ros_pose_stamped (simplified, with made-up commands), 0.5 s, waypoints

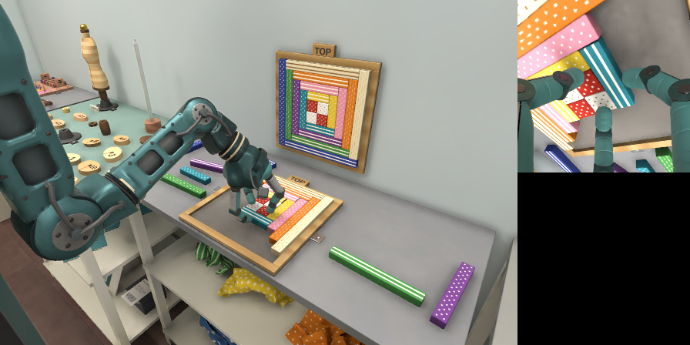R 411 110 40, 18 9 -98, -84 53 -11, 43, tips 0 -30 153, 25 15 152, -26 15 153. Base. Camera 216 -421 472, 31 80 -52, 93 -38 -3
pose: {position: {x: 0.4112, y: 0.1105, z: 0.0404}, orientation: {x: -0.485, y: 0.868, z: -0.004, w: 0.102}}
gripper: {position: 0.0431}
thumb: {thumb_x: 0.0000, thumb_y: -0.0303, thumb_z: 0.1528}
index: {index_x: 0.0254, index_y: 0.0146, index_z: 0.1525}
middle: {middle_x: -0.0260, middle_y: 0.0150, middle_z: 0.1525}
base: {forward: 0.0000, left: 0.0000, turn_left: 0.000}

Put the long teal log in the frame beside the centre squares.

pose: {position: {x: 0.3659, y: 0.2343, z: 0.0515}, orientation: {x: -0.703, y: 0.710, z: -0.014, w: 0.047}}
gripper: {position: 0.0437}
thumb: {thumb_x: 0.0000, thumb_y: -0.0303, thumb_z: 0.1527}
index: {index_x: 0.0265, index_y: 0.0147, index_z: 0.1526}
middle: {middle_x: -0.0264, middle_y: 0.0149, middle_z: 0.1526}
base: {forward: 0.0001, left: 0.0000, turn_left: 0.000}
